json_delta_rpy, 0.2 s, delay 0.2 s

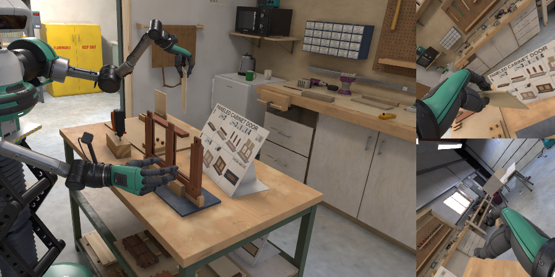R 675 -264 298, 71 71 0, 71 -71 5, 71, tips 15 4 125, 24 90 125, 6 89 125, -10 40 66, -21 39 60. L 606 329 428, 9 11 -99, -70 -70 -14, 4, tips 9 -38 123, 26 -52 123, 10 -60 126, -10 -43 56, -22 -42 51. Base. Camera 874 -1052 700, -10 93 -37, 99 13 6

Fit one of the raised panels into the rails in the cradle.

{"right": {"grip": 0.73}, "left": {"position": {"x": 13.3, "y": -45.1, "z": 6.9}, "rotation": {"roll": -0.2, "pitch": 0.2, "yaw": 0.1}, "grip": 0.00, "middle": {"middle_x": -0.4, "middle_y": 1.5, "middle_z": -0.7}}}
